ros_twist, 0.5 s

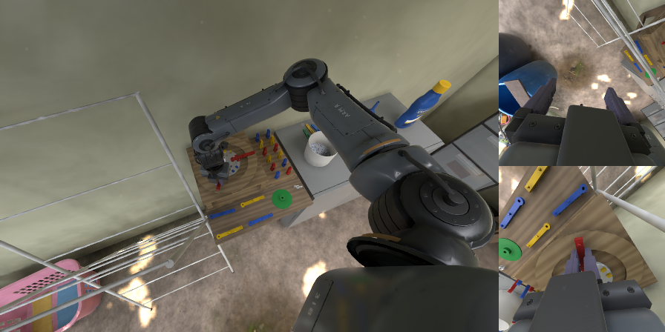R 474 -238 133, 0 0 -100, 89 45 0, 13. L 320 250 554, 0 0 -100, 0 -100 0, 94. Base. Head -55 62. Camera 197 -53 835, 27 -39 -88, -82 -58 0

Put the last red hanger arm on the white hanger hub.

right_twist: {linear: {x: 0.000, y: 0.000, z: -0.031}, angular: {x: 0.00, y: 0.00, z: 0.00}}
right_gripper: {position: 0.000}
left_twist: {linear: {x: 0.000, y: 0.000, z: 0.000}, angular: {x: 0.00, y: 0.00, z: 0.00}}
left_gripper: {position: 0.094}
cmd_vel: {linear: {x: 0.000, y: 0.000}, angular: {z: 0.000}}
head: {pan: 0.00, tilt: 0.00}
